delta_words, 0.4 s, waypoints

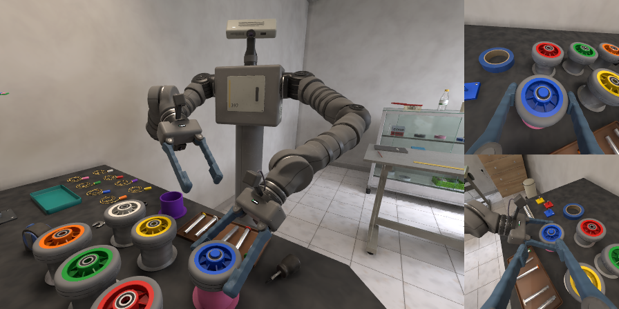R -66 186 426, 46 64 -61, -80 0 -60, 60. L -33 312 316, -66 58 -49, -60 0 80, 101. Camera 386, 0 29 96, 100 0 0

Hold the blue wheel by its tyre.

R right 0 tipaway 0 L right 7 up 47 away 5 tipaway 0 close 9
